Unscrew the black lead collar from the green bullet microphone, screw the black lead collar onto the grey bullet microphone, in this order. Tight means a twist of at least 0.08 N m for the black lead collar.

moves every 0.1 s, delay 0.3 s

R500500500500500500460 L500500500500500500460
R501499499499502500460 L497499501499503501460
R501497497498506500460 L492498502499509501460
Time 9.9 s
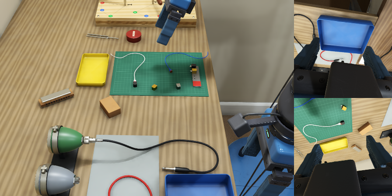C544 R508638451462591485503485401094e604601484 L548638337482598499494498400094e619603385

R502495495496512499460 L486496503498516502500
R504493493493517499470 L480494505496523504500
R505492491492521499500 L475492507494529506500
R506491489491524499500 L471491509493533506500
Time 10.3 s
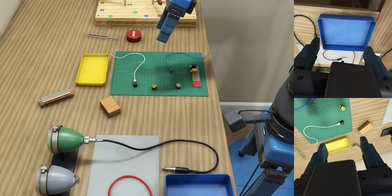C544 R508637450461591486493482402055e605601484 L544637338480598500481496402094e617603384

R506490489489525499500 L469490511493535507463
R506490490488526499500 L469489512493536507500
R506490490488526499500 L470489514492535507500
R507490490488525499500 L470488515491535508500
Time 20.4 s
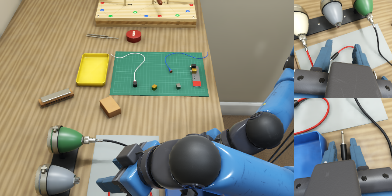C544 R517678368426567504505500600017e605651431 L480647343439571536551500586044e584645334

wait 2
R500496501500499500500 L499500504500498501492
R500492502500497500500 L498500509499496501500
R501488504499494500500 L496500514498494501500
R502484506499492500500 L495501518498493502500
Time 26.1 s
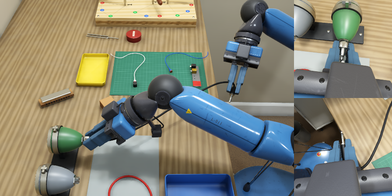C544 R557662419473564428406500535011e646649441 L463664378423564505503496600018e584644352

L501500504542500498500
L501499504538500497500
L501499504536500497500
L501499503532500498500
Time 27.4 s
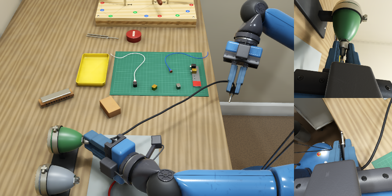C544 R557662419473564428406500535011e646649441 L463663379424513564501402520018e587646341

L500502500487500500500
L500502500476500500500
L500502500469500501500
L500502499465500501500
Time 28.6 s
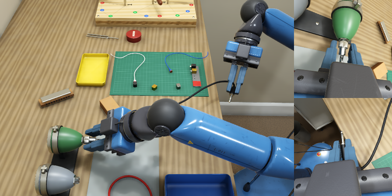C544 R557662419473564428406500535011e646649441 L463665378423564510502487599027e583644353

L501499498449500501500
L501498498449500501500
L500498498452500502500
L500497499462500502500
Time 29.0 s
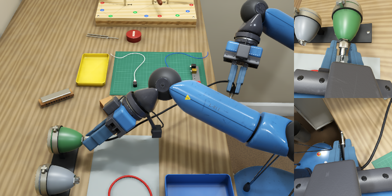C544 R557662419473564428406500535011e646649441 L463664376423551463502560580027e579639364

L501497500473500501481
L501498500486500500500
hold
hold
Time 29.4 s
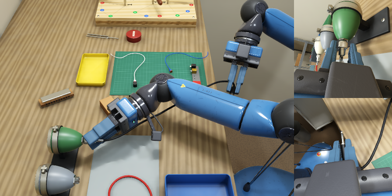C544 R557662419473564428406500535011e646649441 L463663376422517440500596527027e575634371

L500500500
hold
L500500500503500500500
L500501500514500500500
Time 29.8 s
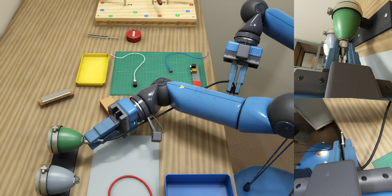C544 R557662419473564428406500535011e646649441 L463663376422513438501598520018e574633371

L500502500527500499500
L500503500539500499500
L500503501546500499500
L500503502549499499500
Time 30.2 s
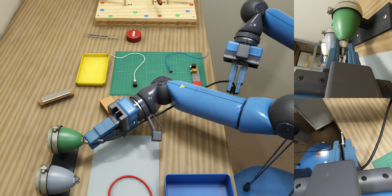C544 R557662419473564428406500535011e646649441 L463663376422523441501594535018e577636369

L500503502549499499500
L500503503549499499500
L500502503549499498500
L500502504550499498500
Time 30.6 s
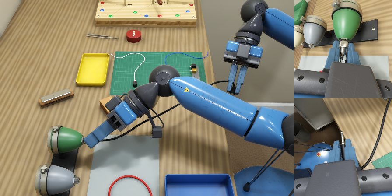C544 R557662419473564428406500535011e646649441 L463664377423557471502548588018e581641359

L500501504549499498500
L500501504547499498500
L500500504545499498500
L500500504542500498500
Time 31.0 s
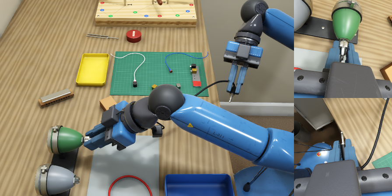C544 R557662418473564428406499535011e646649441 L463664378424562519502474596018e585645349

L500499504538500498500
L500499504535499498500
L500499503531500498500
L500499503524500498510
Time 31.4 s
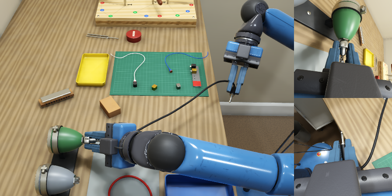C544 R557662418473564428406499535011e646649441 L464664379424537554502419558018e588647343

L500499503512500498509
hold
hold
hold
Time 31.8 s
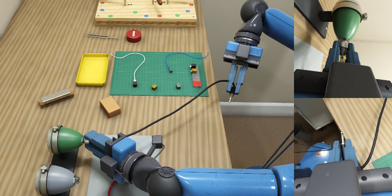C544 R557662419473564428406500535011e646649441 L464663379424512564501402520018e588647341

hold
hold
hold
L500502501495500500500
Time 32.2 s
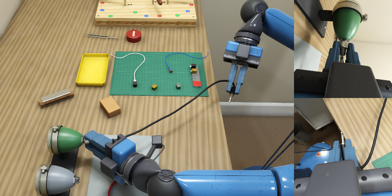C544 R557662419473564428406500535011e646649441 L464663379424513564500402520023e588647341

L500502500485500501500
L500502500475500501500
L500502500467500501500
L500502498463500501500
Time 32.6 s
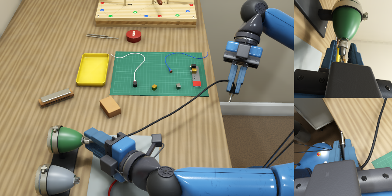C544 R557662419473564428406500535011e646649441 L463663380424519563501405530027e588647342

L500502498461500501500
L500502497457500501500
L500501496454499501500
L500501496452499501500
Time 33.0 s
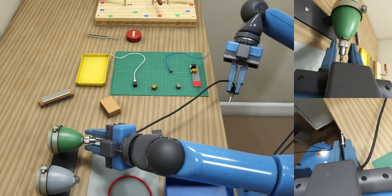C544 R557662419473564428406500535011e646649441 L464664379424548544502434575027e587646345

L499500496450500501500
L500500496449500501500
L500499497449499502500
L500499497449499502500
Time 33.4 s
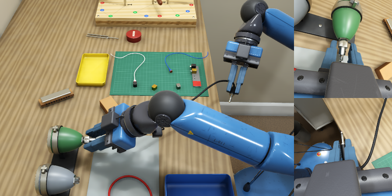C544 R557662419473564428406500535011e646649441 L463665378423564501502501600027e583644354

L501498497449500501500
L501498498450500501500
L501498499454500501500
L500497500463500501500
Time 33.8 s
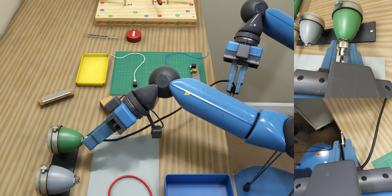C544 R557662419473564428406500535011e646649441 L463664376423545456501571571027e579639364

L500497500475500501500
L500499500489500500500
hold
L501499499500500500500
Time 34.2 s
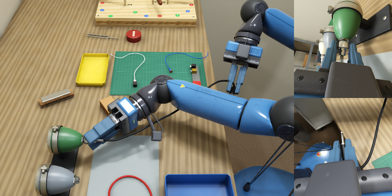C544 R557662419473564428406500535011e646649441 L463663376422514439500598522027e575634371

hold
L500500500
hold
L500500500500500500481
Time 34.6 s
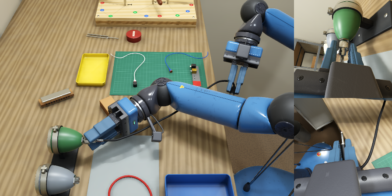C544 R557662419473564428406500535011e646649441 L463663376422513438500598520027e575634371

hold
hold
hold
hold
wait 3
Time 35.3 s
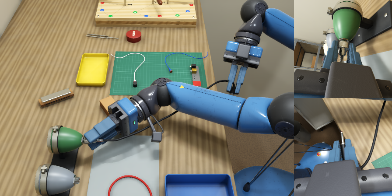C544 R557662419473564428406500535011e646649441 L463663376422513439501598520018e574634371

L500500500505500500500
L500501500516500500500
L500502500529500499500
L500503501541500499500
L500503501547499499500
